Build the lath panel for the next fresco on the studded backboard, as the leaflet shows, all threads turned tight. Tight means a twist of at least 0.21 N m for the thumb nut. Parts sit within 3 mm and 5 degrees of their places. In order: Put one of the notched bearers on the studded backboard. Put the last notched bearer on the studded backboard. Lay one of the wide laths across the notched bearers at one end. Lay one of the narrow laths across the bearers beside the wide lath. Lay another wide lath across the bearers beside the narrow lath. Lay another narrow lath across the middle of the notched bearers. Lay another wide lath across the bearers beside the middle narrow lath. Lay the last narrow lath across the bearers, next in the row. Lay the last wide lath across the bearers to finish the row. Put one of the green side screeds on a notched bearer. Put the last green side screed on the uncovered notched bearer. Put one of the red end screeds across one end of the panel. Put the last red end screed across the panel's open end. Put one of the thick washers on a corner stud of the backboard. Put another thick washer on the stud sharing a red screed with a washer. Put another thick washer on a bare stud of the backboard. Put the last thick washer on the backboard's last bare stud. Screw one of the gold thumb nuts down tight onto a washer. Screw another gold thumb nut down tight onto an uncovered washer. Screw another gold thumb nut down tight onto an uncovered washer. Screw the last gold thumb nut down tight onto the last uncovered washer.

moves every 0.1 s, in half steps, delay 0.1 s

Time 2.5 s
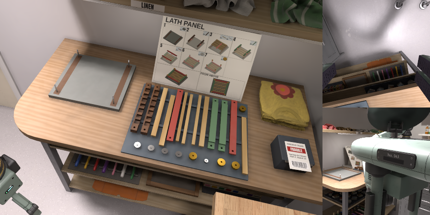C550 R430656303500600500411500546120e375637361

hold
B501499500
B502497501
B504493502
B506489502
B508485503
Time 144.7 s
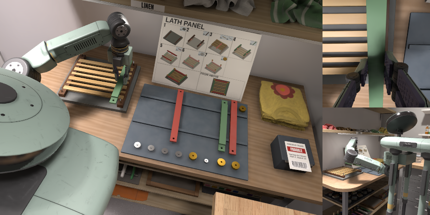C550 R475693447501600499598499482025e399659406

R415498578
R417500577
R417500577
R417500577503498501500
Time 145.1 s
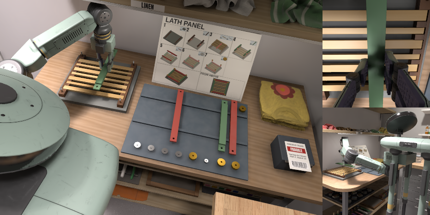C550 R454693465500600499598499483025e395659403

R419500576
R427502569
R438500560
R452500548
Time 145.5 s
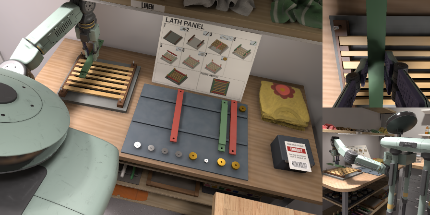C550 R439692479501600499599499483025e396660405

R466500533
R479502522
R489502511
hold
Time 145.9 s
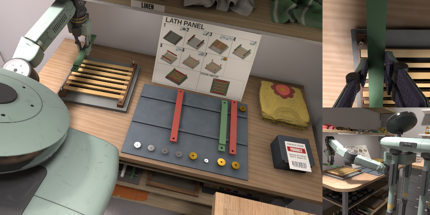C550 R431693486500600500599500483025e399660407

hold
hold
R495500489
R488500475
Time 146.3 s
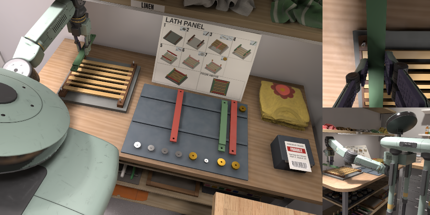C550 R430693487500600500599500483025e399660407

R481502460
R475504450
R471504440
R469502435e447494444
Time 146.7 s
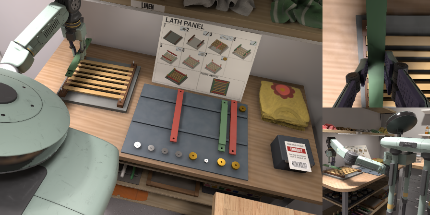C550 R426694478500600501599500483025e391661401

R473506440e455484443
R480510452e466488453
R488516470
R494516485
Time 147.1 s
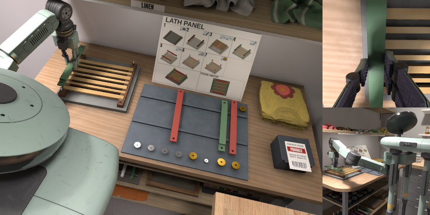C550 R421695466500600501599500483025e381659389

R498510494
hold
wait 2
R500500500
R500504500
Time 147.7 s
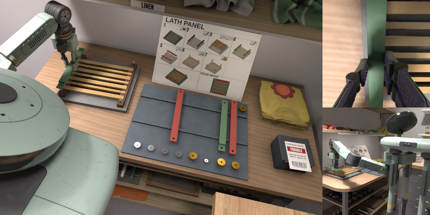C550 R420697465500600500599500483025e379660388

R500508500
R500510500
R500510500
R500512500
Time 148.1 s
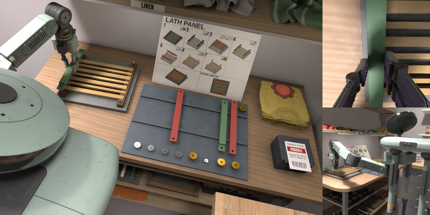C550 R420699465500600500599500483025e379661388

R500512500
R500510500
R500510500
R500512500
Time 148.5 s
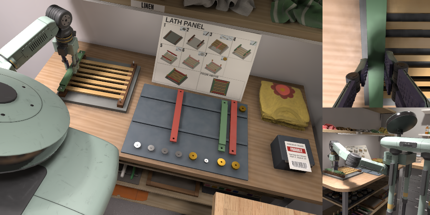C550 R420702465500600500599500483025e378662388

R500512500
R500510500
R500510500
R500512500
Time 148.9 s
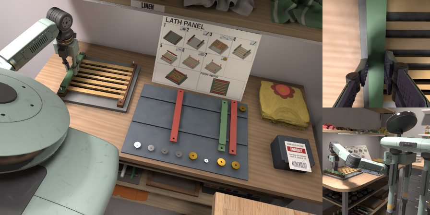C550 R420704465500600500599500483025e378663388

R500512500
R500508500
hold
R500500500
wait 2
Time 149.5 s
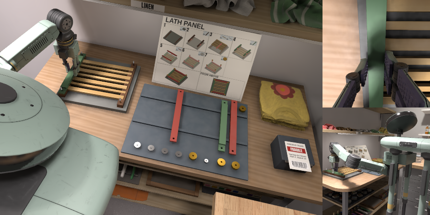C550 R420705465500600500599500483025e378664387

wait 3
R498500501500500500510
R498500501500500500508
hold
hold
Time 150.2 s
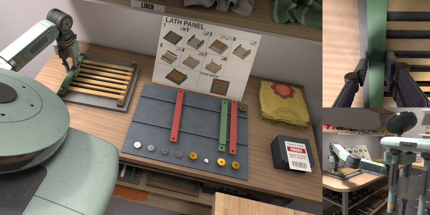C550 R420705465500600500599500483032e378664387

hold
hold
R502486499
R504468498
R514452492500508500500
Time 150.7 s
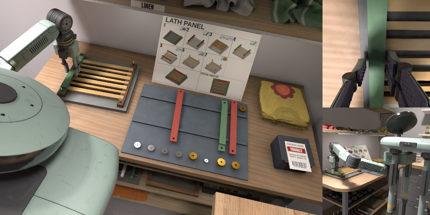C550 R420704465500600500599500483034e378663387

R530448483500518500497
R555458471500530500500
R578474459500538500500
R593488453500546500500
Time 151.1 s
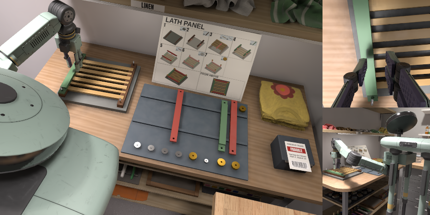C550 R426694461500600501596500471031e380659388

R601496450498550501500
R600500448498552501500
R598500449499554498500
R602500448499558498500
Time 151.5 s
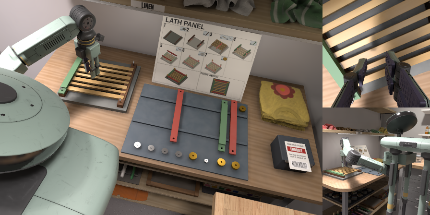C550 R447693451499600500580501440031e384657392

R599502451499558498500
R602502448500562500500
R602500448500562500500
R600500448497562499500
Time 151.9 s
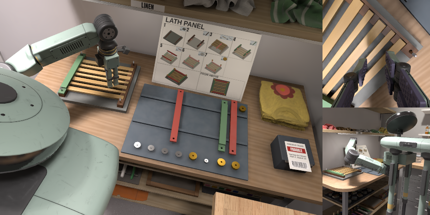C550 R472693438499600501541501409031e395657403

R599500451497562499500
R601500450499564498500
R600500448500564500500
R600500448500564500500
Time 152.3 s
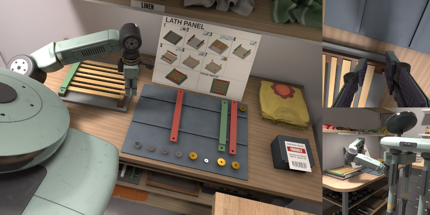C550 R490693429500600500501500400031e406658410

R602500448499566498500
R601500450499564498500
R600500448499564498500
R598500449500562500500
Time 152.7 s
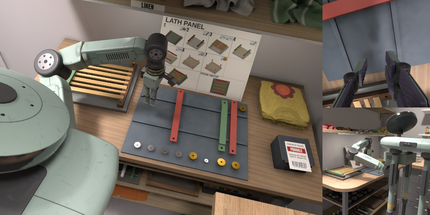C550 R512693418500600500454500411031e426658419

R598500449500562500500
R597500452499560498500
R599500451499560498500
R600502448499558498500
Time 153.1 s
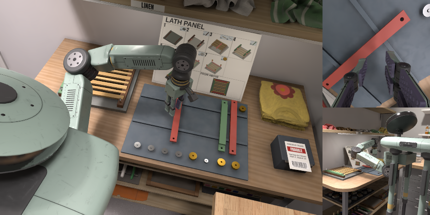C550 R533693407499600500419500441031e449658422

R600502448499556498500
R597500452501552497500
R599500451502552499500
R591500454500546500500
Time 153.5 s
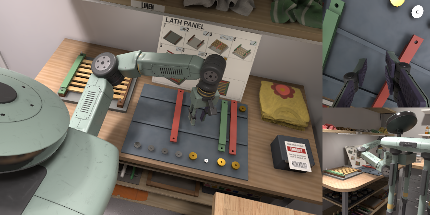C550 R555693396500600500402500480031e472659419

R586502456499540498500
R572506464501532497500
R558510472501526497500
R538512482499518498500
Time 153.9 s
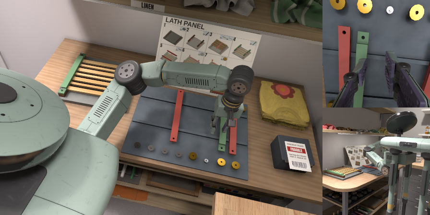C550 R573693387499600500401499511031e491660411

R521512489499510498500
R509510496
R504504498
R500500500
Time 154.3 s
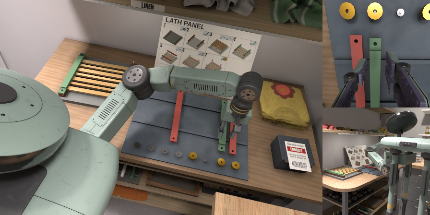C550 R579696384500600500402500520031e496661408

hold
hold
hold
R503504514
R507510532500502500500
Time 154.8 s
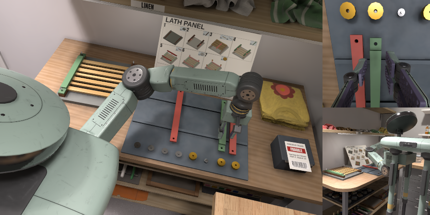C550 R579696384500600500402500520031e496662408

R510516550
R513520564
R514526572
R516534576
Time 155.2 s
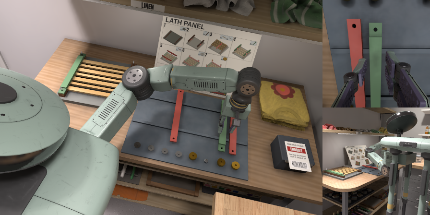C550 R581699393500600500402500520031e496663409

R513540559
R508544542
R505538524
R502526510
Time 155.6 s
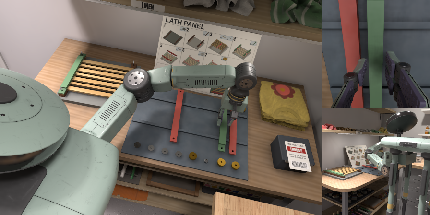C550 R584708407500600500402500520031e496669411

R501512502
hold
R500500500
hold
R500500500500500500484
R502500499
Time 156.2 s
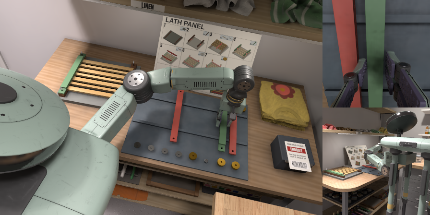C550 R584710408500600500402500520031e496670411

hold
hold
hold
hold
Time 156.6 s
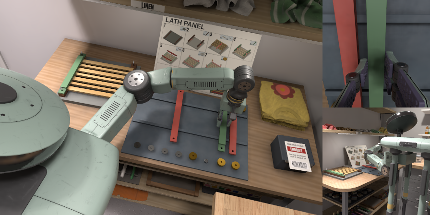C550 R584710408500600500402500520026e496670411

hold
R500486500
R500468500
R496448500
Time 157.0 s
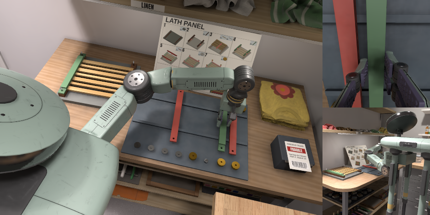C550 R584710408500600500402500520025e496669411

R486436503
R459434510
R431444515500498500500
R407464521e409470537
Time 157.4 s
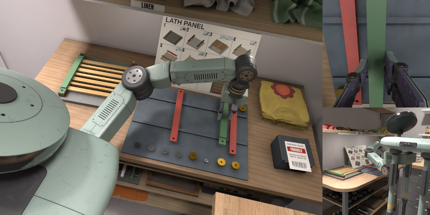C550 R580697408500600500402500520025e494663410

R395484523e395476539
R390498526
R388500527499498503500
R388502527
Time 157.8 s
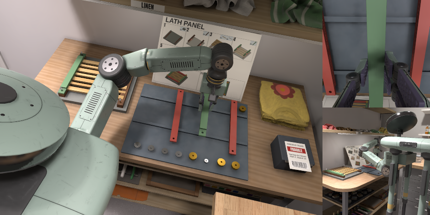C550 R559692413501600501402501520025e473659418

R390500526
R388500527e388494507
R390500526498498501500e385482493
R390502526e388492490
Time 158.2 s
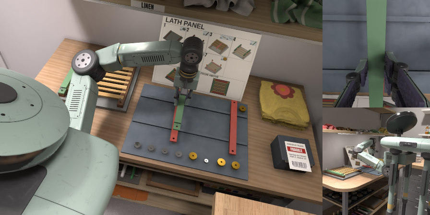C550 R532692419500600501402500519025e442658421

R391502525
R390500526
R390500526499498503500e393490466
R394500526e399486459
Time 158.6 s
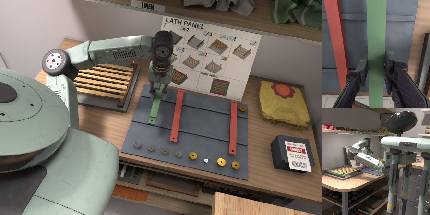C550 R509693425501600500402501518025e420658417

R403500522e414502464
R421502517e433516473
R435500516e444500469
R454500510e459484469
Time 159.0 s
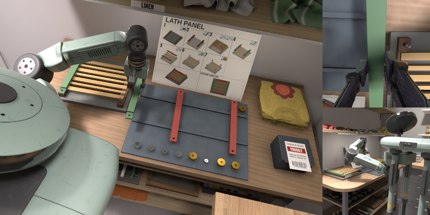C550 R490693429500600500401500517025e404659410

R471500508500498500500e473484476
R484500504e486490486
hold
hold
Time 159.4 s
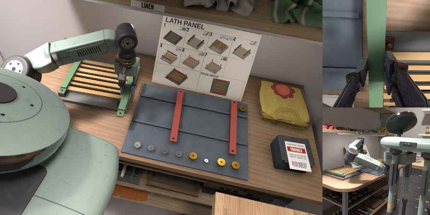C550 R484693430500600500401500516025e400656406

hold
R499500513
R497502529
R497504545
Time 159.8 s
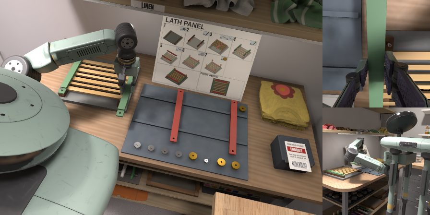C550 R484693432500600500401500516025e401657407

R495504556
R492502566
R490504571
R492508564
